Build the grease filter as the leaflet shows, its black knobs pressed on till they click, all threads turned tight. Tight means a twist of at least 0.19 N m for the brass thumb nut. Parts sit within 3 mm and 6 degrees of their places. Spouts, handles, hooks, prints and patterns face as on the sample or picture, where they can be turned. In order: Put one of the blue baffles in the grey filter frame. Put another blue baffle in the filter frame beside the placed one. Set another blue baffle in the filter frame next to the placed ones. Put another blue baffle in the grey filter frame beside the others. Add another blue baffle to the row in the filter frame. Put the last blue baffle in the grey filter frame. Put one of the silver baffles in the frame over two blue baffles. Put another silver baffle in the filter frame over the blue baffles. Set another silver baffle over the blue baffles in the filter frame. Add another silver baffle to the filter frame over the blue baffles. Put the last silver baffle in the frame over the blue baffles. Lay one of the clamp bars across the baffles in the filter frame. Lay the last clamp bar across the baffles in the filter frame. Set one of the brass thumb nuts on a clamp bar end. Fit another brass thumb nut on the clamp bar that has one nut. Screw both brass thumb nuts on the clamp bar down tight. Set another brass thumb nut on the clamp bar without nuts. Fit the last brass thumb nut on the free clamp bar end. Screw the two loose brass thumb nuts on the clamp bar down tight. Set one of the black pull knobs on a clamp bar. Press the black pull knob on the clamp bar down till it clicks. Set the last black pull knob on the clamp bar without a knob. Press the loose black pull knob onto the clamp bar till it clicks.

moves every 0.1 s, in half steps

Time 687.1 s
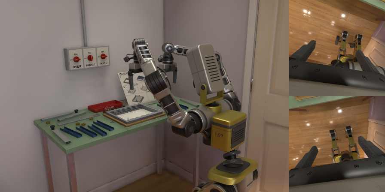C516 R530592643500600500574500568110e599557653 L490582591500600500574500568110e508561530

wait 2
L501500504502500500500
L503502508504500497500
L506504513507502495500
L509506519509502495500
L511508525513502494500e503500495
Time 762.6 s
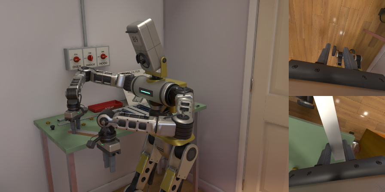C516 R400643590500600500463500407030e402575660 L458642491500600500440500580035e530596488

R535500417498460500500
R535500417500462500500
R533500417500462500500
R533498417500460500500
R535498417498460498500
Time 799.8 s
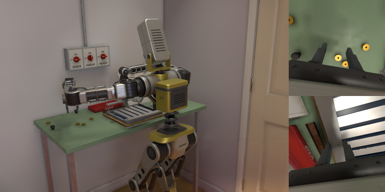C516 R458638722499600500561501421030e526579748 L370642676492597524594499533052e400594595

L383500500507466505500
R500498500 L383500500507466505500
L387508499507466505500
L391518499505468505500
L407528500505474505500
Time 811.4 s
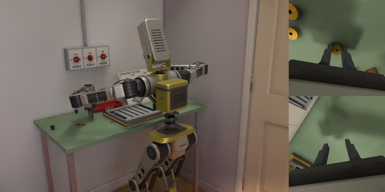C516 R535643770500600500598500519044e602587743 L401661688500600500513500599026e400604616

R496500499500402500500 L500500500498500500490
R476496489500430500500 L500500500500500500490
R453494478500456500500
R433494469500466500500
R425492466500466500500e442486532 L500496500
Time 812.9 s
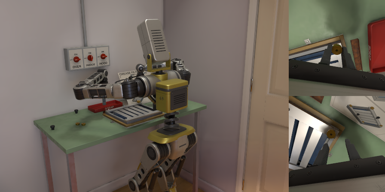C516 R486638747500600500513500599044e557580756 L425637702500600500484500599026e402596635

R472500486 L537498521500488500500
R491500495500496502500 L513500506
R500500500
hold
R500504500 L498504500
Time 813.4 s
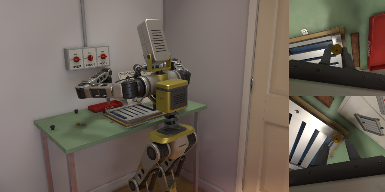C516 R482638745500600500507500600044e554580756 L430637704500600500478500598026e404596639

R500520500 L500524500
R500538500 L500544498
R498544500 L500544498
R500540500 L500534500
R500530500 L500522500
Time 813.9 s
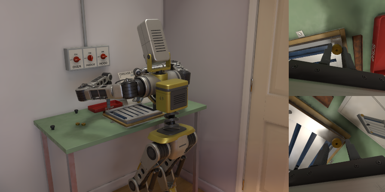C516 R482646745500600500507500600044e553584756 L430645704500600500478500598026e404600638

R500520500 L500518500
L500514500
R500502500 L500514500
hold
hold
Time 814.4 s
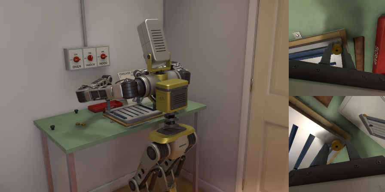C516 R482649745500600500507500600044e553586756 L430649704500600499478500598026e404602638

R500500500500502500475 L500502500502530500500e497490496
R500500500500508500500 L500502500500564500500
R500500500500542500500 L500502500500590500500
R500500500500578500500 L500502500502604500500
R500500500500602500500 L500502500500612500500
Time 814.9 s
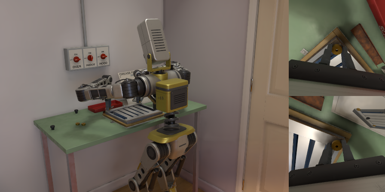C516 R482649745500600500536500593026e553585756 L430649704500600500537500593025e404600637

R500500500500610500493e500496500 L500502500500616500500
R500500500500614500504 L500502500500616498500
R500500500500614500500 L500502500500614498500
R500500500500614500500e500496500 L500502500500614500500e498490500
R500500500500616500500 L500502500500614500500
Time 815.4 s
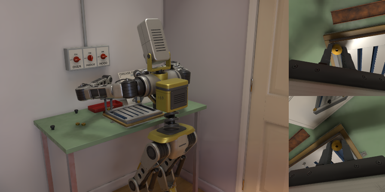C516 R482649745500600500598500517026e553585756 L430649704500600500599500515025e403599637

R500500500500616500500 L500502500500614500500
R500500500500614500500 L500502500500614500500
R500500500500614500500e502492500 L500502500500616500500
R500500500500614500500 L500502500500616500500
R500500500500614500500 L500502500500614500500e501490504
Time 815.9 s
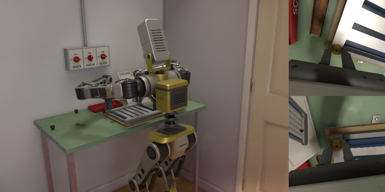C516 R482649745500600500564500423026e552584756 L430649704500600500562500422025e403598637

R500500500500614500500 L500502500500614500500
R500500500500616500500 L500502500500614500500
R500500500500616500500 L500502500500614500500
R500500500500614500500 L500502500500616500500
R500500500500614500500e500494500 L500502500500616500500e501494504
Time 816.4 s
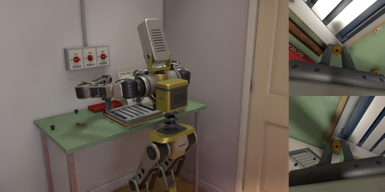C516 R482649745500600500466500406026e553584756 L430649704500600500464500407025e403597637

R500500500500614500500 L500502500500614500500
R500500500500614500500 L500502500500614500500
R500500500500614500500 L500502500500614500500
R500500500500616500500e500494500 L500502500500612500500e501494504
R500500500500616500500 L500502500500600500500
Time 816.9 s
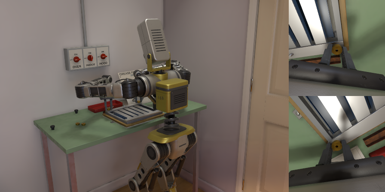C516 R482649745500600500404500472026e553583756 L430649704500600500403500474025e403595637

R500500500500614500500 L500502500500580500500
R500500500500614500500 L500502500500546500500
R500500500500614500500e496492499
R500500500500610500500
R500500500500598500510 L500502500500500500510
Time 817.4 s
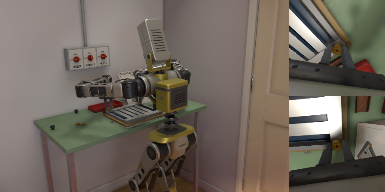C516 R482649745500600500427500569026e553581756 L430649704500600500402500521025e403595637

R500500500500560500509
R500500500500514500500 L500502500500490500500
R500500500500458500500 L500500500500452502500
R500500500500412500500 L500500500500412502500e500494502
R500500500500390500500 L500500500500392500500
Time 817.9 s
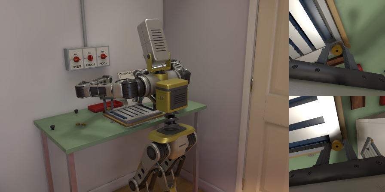C516 R482649745500600500430500572035e553582756 L430649704500600500401500489035e403595637

R500500500500386500500 L500498500500388500500
R500502500500386500500e500500500 L500500500500386500500
R500502500500386500500 L500500500500384500500
R500500500500386500500 L500500500500384500500
R500500500500386500500 L500500500500386500500
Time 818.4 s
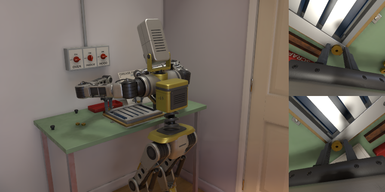C516 R482649745500600500401500487035e553583756 L430649704500600500450500413035e403596637

R500500500500386500500 L500500500500386500500e500500500
R500500500500386500500 L500500500500386500500
R500500500500386500500 L500500500500386500500
R500500500500384500500e500498500 L500502500500386500500
R500500500500384500500 L500500500500386500500
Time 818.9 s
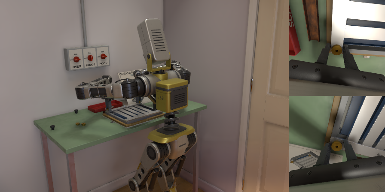C516 R482649745500600500472500404035e553584756 L430649704500600500558500419035e403598637

R500500500500386500500 L500500500500386500500
R500500500500386500500 L500500500500386500500e500502500
R500500500500386500500 L500500500500384500500
R500500500500386500500 L500498500500384500500
R500500500500386500500e500500500 L500500500500386500500
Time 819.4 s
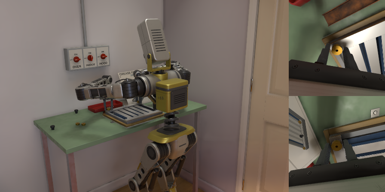C516 R482649745500600500561500421035e553585756 L430649704500600500600500500035e403599637

R500500500500386500500 L500500500500386500500
R500500500498386500500 L500502500500386500500e500502500
R500500500498386500500 L500500500500386500500
R500500502500386500500e500500500 L500500500500386500500
R500500500500384500500 L500500500500386500500
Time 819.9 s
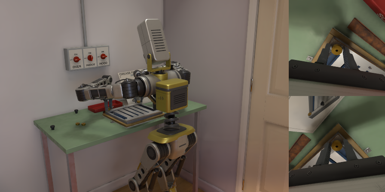C516 R482649745500600500599500512035e553585756 L430649704500600500551500586035e404600637

R500500500500384500500 L500500500500384500500
R500500500500386500500 L500500500500384500500
R500500500500386500500e500496500 L500500500500386500500e500504498
R500500500500386500500 L500500500500386500500
R500500500500394500500 L500500500500394500500
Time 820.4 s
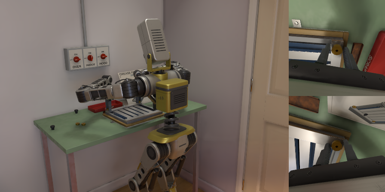C516 R482649745500600500539500592035e553585756 L430649704500600500451500587035e404602637

R500500500500432500500 L500500500500432500500
R500500500500474500500
L500500500500496500500
R500500500500500500500
hold
R500500500500500500485 L500500500500500500484
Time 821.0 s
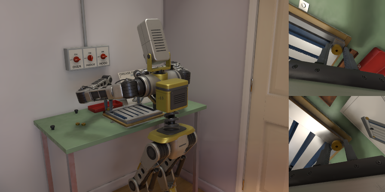C516 R482649745500600500499500600035e553586756 L430649704500600500420500560035e404603637

R500500500500502500500 L500500500500502500500
R500500500500506500500 L500500500500510500500
R500500500500524500500 L500500500500546500500
R500500500500546500493 L500500500500586500500
R500500500500576500504 L500500500500608500493e498488500
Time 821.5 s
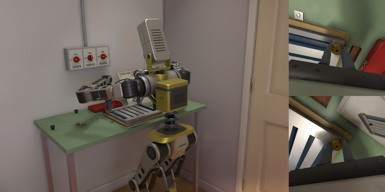C516 R482649745500600500511500599026e553586756 L430649704500600500436500577026e404603637

R500500500500600500500 L500500500500614500504
R500500500500612500500e502492500 L500500500500614500500
R500500500500614500500 L500500500500614500500
R500500500500614500500 L500500500500614500500e498490498
R500500500500616500500 L500500500500614500500
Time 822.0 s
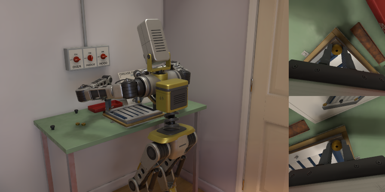C516 R482649745500600500591500541026e553585756 L430649704500600500543500590026e404601637

R500500500500616500500 L500500500500616500500
R500500500500614500500 L500500500500616500500
R500500500500614500500 L500500500500614500500e498490498
R500500500500614500500 L500500500500614500500
R500500500500614500500e502492500 L500500500500614500500
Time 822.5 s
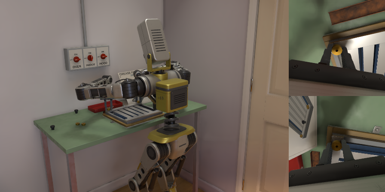C516 R482649745500600500581500442026e553585756 L430649704500600500600500508026e403599637

R500500500500614500500 L500500500500614500500
R500500500500616500500 L500500500500614500500
R500500500500616500500 L500500500500616500500
R500500500500614500500 L500500500500616500500e498488498
R500500500500614500500 L500500500500614500500
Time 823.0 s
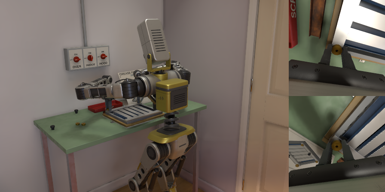C516 R482649745500600500490500400026e553584756 L430649704500600500557500418026e403597637

R500500500500614500500e502490500 L500500500500614500500
R500500500500614500500 L500500500500614500500
R500500500500616500500 L500500500500614500500
R500500500500616500500 L500500500500614500500
R500500500500614500500 L500500500500616500500
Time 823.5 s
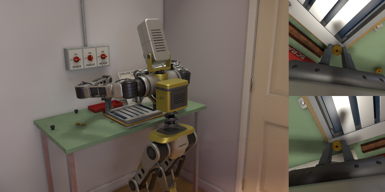C516 R482649745500600500414500449026e553583756 L430649704500600500468500405026e403596637

R500500500500614500500 L500500500500616500500e500494502
R500500500500614500500 L500500500500614500500
R500500500500614500500e502494500 L500500500500614500500
R500500500500614500500 L500500500500614500500
R500500500500612500500 L500500500500606500500e500494502
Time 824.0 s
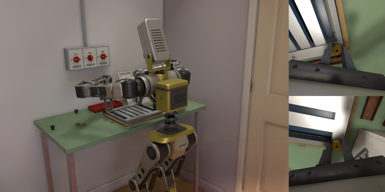C516 R482649745500600500418500558026e553582756 L430649704500600500400500491026e403596637

R500500500500592500500 L500500500500568500500
R500500500500566500500 L500500500500526500500
R500500500500536500500
hold
R500500500500502500500
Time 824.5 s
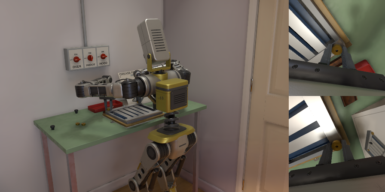C516 R482649745500600500457500590026e553582756 L430649704500600500402500521026e403595637

hold
R500500500500500500510 L500500500500500500510
R500500500500498500509 L500500500500498500509
R500500500500490500500 L500500500500490500500
R500500500500454500500e502494500 L500500500500454500500
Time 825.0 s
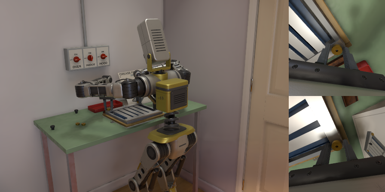C516 R482649745500600500451500587035e552582756 L430649704500600500401500514035e403595637

R500500500500414500500 L500500500500416500500
R500500500500392500500 L500500500500394500500
R500500500500386500500 L500500500500388500500e500500500
R500500500500386500500 L500500500500386500500
R500500500500386500500 L500500500500384500500
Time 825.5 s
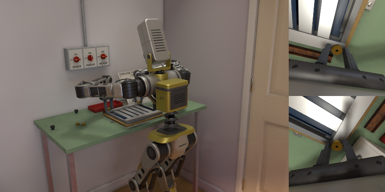C516 R482649745500600500400500508035e553583756 L430649704500600500433500426035e403596637

R500500500500386500500 L500500500498384500500
R500500500500386500500e502498500 L500500500498386500500e500498500
R500500500500386500500 L500500500500386500500
R500500500500384500500 L500500500500386500500
R500500500500384500500 L500500500500386500500
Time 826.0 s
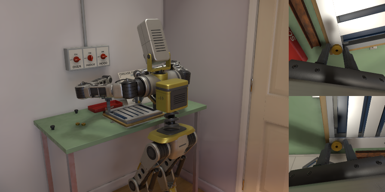C516 R482649745500600500435500424035e553584756 L430649704500600500520500402035e403597637

R500500500500386500500 L500502500500386500500
R500500500500386500500e500498500 L500500500500386500500
R500500500500386500500 L500500500500386500500
R500500500500386500500 L500500500500386500500e500500500
R500502500498386500500 L502500500500384500500
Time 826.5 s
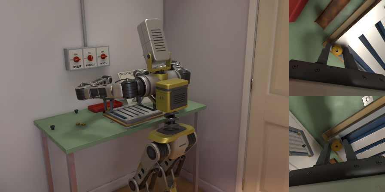C516 R482649745500600500543500410035e553584756 L430650704500600500598500478035e403598637

R500500500498386500500 L500498500500384500500
R500500500500386500500 L500502500500386500500
R500500502500384500500e500496500 L500500500500386500500e500502500
R500500500500384500500 L500500500500386500500
R500498500500386500500 L500500500500386500500
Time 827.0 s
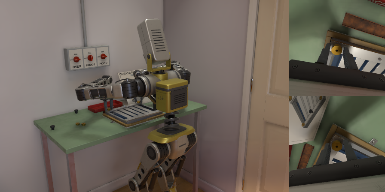C516 R482649745500600500600500492035e553584756 L430649704500600500568500573035e404600637

R500500500500386500500 L500500500500386498500
R500500500500386500500 L500500500500386500500
R500500500500386500500 L500500500500384500500e500502498
R500500500500386500500 L500500500500384500500
R500500500500386500500e502494500 L500500500500386500500
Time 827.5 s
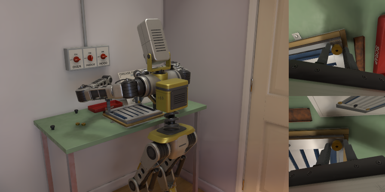C516 R482649745500600500557500582035e553586756 L430649704500600500470500595035e404601637

R500500500500386500500 L500500500500388500500
R500500500500394500485 L500500500500396500485
R500500500500432500500 L500500500500434500500
R500500500500482500500 L500500500500484500500
R500500500500542500500 L500500500500542500500e498490498
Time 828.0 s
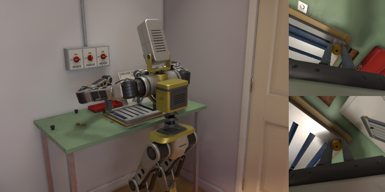C516 R482649745500600500505500600025e553585756 L430649704500600500425500566025e404604637

R500500500500588500500 L500500500500588500495
R500500500500610500494 L500500500500608500500
R500500500500614500500 L500500500500612500500
R500500500500614500500e500496500 L500500500500614500500
R500500500500614500500 L500500500500616500500
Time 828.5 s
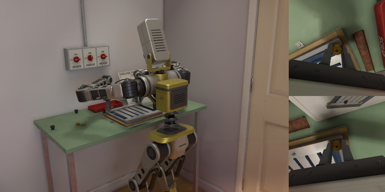C516 R482649745500600500587500550025e553585756 L430649704500600500514500599025e404602637

R500500500500614500500 L500500500500616500500
R500500500500614500500 L500500500500614500500e498488500
R500500500500614500500 L500500500500614500500
R500500500500616500500e502490500 L500500500500614500500
R500500500500616500500 L500500500500614500500
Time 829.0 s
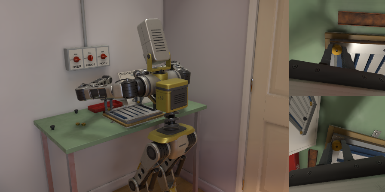C516 R482649745500600500587500450025e553585756 L430650704500600500593500538025e404599637

R500500500500614500500 L500500500500614500500
R500500500500614500500 L500500500500616500500
R500500500500614500500 L500500500500616500500e498488498
R500500500500614500500 L500500500500614500500
R500500500500616500500 L500500500500614500500
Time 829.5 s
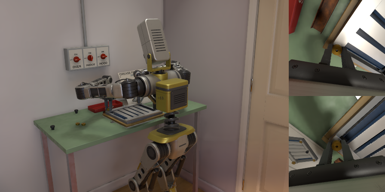C516 R482649745500600500511500401025e553584756 L430650704500600500585500447025e403598637

R500500500500616500500e502492500 L500500500500614500500
R500500500500614500500 L500500500500614500500
R500500500500614500500 L500500500500614500500
R500500500500614500500 L500500500500616500500
R500500500500614500500 L500500500500616500500e500492502
